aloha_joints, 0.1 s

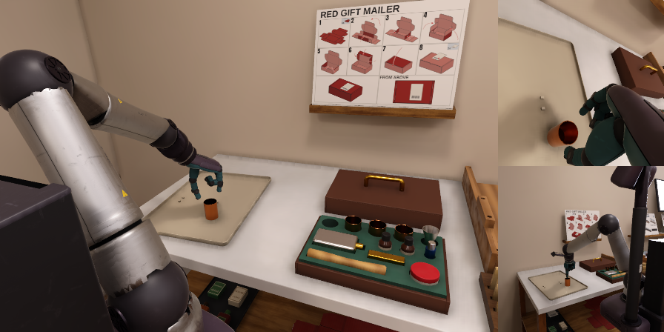R joints -79 30 -59 105 -9 39 67, 502 181 93, 0 1 -100, 85 -52 0, 34, tips 15 13 124, 15 81 126, 6 44 75, -10 41 66, -21 40 59. Torso joints 569. Base. Camera -203 -313 521, 82 42 -39, 42 -90 -7
[-1.382, 0.524, -1.022, 1.832, -0.166, 0.673, 1.167, 0.36, 0.015, 0.013, 0.124, 0.015, 0.081, 0.126, 0.006, 0.044, 0.075, -0.010, 0.041, 0.066, -0.021, 0.040, 0.059, 0.569, 0.000, 0.000, 0.000]

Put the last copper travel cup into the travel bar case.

[-1.377, 0.532, -1.015, 1.838, -0.161, 0.659, 1.170, 0.36, 0.015, 0.013, 0.124, 0.015, 0.081, 0.126, 0.006, 0.043, 0.074, -0.010, 0.041, 0.066, -0.021, 0.040, 0.059, 0.569, 0.000, 0.000, 0.000]
